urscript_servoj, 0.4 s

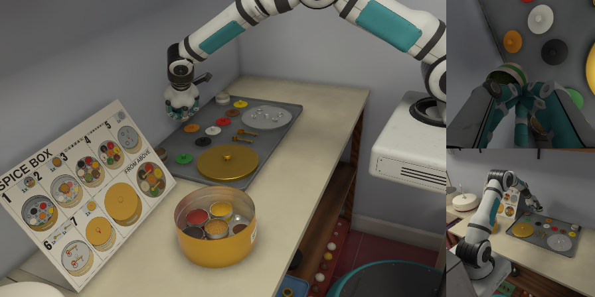R joints -16 50 73 -35 45 -66, 789 109 137, 38 -30 -87, -18 90 -39, 5, tips 0 -12 146, 13 -2 146, 3 5 145, -7 12 146, -10 -4 147. Torso joints 658. Base. Camera 1 960 708, 51 -68 -53, -83 -55 -9
servoj([-0.2843, 0.8708, 1.2692, -0.6042, 0.7806, -1.1560])
rq_move(247)
set_thumb([0.000, -0.012, 0.146])
set_index([0.013, -0.002, 0.146])
set_middle([0.003, 0.005, 0.145])
set_ring([-0.007, 0.012, 0.146])
set_little([-0.010, -0.004, 0.147])
set_torso([0.658])
set_base([0.000, 0.000, 0.0000])

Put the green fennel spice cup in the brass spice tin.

servoj([-0.3890, 0.8139, 1.3218, -0.5608, 1.0460, -0.7074])
rq_move(255)
set_thumb([0.000, -0.006, 0.142])
set_index([0.003, 0.000, 0.140])
set_middle([0.000, -0.001, 0.141])
set_ring([-0.002, 0.003, 0.141])
set_little([0.000, 0.003, 0.141])
